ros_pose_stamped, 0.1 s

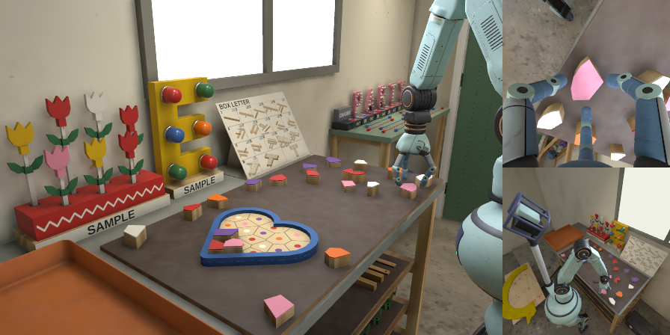R 287 -178 63, 0 1 -100, 100 10 0, 63, tips 0 -40 147, 34 20 146, -34 20 147. Base. Camera -68 1015 481, 61 -73 -31, -77 -64 -2
pose: {position: {x: 0.2868, y: -0.1777, z: 0.0632}, orientation: {x: -0.672, y: -0.741, z: -0.002, w: 0.002}}
gripper: {position: 0.0629}
thumb: {thumb_x: 0.0000, thumb_y: -0.0396, thumb_z: 0.1466}
index: {index_x: 0.0341, index_y: 0.0199, index_z: 0.1464}
middle: {middle_x: -0.0341, middle_y: 0.0195, middle_z: 0.1468}
base: {forward: 0.0000, left: 0.0000, turn_left: 0.000}

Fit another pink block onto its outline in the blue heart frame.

pose: {position: {x: 0.2877, y: -0.1773, z: 0.0633}, orientation: {x: -0.672, y: -0.741, z: -0.002, w: 0.002}}
gripper: {position: 0.0627}
thumb: {thumb_x: 0.0000, thumb_y: -0.0391, thumb_z: 0.1466}
index: {index_x: 0.0342, index_y: 0.0199, index_z: 0.1463}
middle: {middle_x: -0.0342, middle_y: 0.0196, middle_z: 0.1467}
base: {forward: 0.0000, left: -0.0001, turn_left: 0.000}
